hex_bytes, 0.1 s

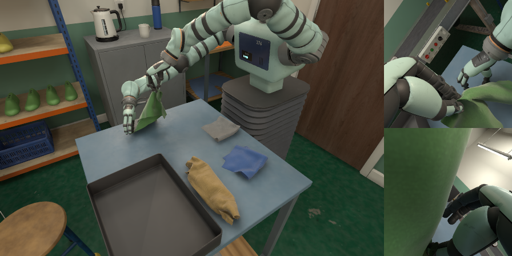R -263 550 709, 1 85 -53, 3 -53 -85, 38, tips 12 14 104, 17 65 105, 4 65 105. L -144 378 751, -4 100 -2, 94 5 33, 0, tips 13 -31 105, 18 -41 105, 5 -40 105. Base. Camera 576, -1 60 80, 100 1 0

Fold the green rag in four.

8008008008008008007538008008008008008008008008007CE80D826800800800FFF800800800800800800800800800800800800
